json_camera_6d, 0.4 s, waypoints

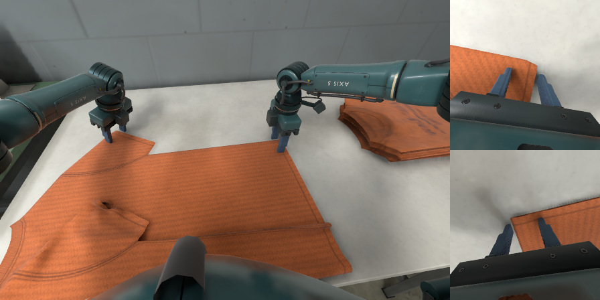R 162 -24 644, 0 70 71, 15 70 -69, 49. L -348 -53 670, -29 57 77, 41 -65 64, 50. Base. Head -9 46. Camera 1259, 0 -70 -72
{"right": {"position": [0.162, -0.024, 0.644], "rotation": [0.989, -0.106, 0.103, 0.148, 0.705, -0.694], "gripper": 0.049}, "left": {"position": [-0.348, -0.053, 0.670], "rotation": [-0.867, -0.496, 0.043, 0.405, -0.653, 0.639], "gripper": 0.050}, "base": [0.000, 0.000, 0.000], "head": [-0.150, 0.800]}

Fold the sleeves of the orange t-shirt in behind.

{"right": {"position": [0.162, -0.021, 0.645], "rotation": [0.989, -0.106, 0.103, 0.148, 0.706, -0.693], "gripper": 0.037}, "left": {"position": [-0.350, -0.049, 0.670], "rotation": [-0.868, -0.494, 0.045, 0.405, -0.653, 0.640], "gripper": 0.039}, "base": [0.000, 0.000, 0.000], "head": [-0.148, 0.802]}
